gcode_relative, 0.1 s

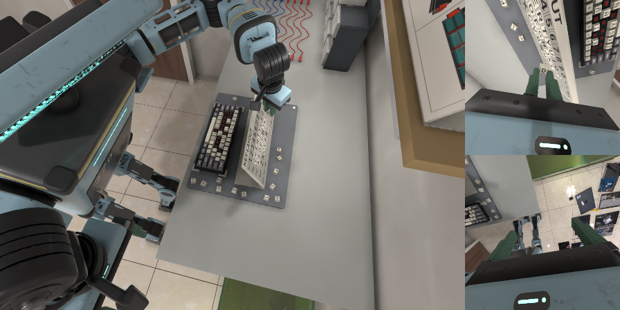R 344 -262 335, 0 0 -100, 0 -100 0, 110. L 524 265 168, 9 12 -99, -85 52 -1, 15. Base. Camera 530 -233 770, -12 46 -88, 97 24 -1

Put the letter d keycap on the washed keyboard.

T2 G91 G1 X-16.9 Y2.2 Z6.8 A-0.3 B0.1 C8.6 S9.0
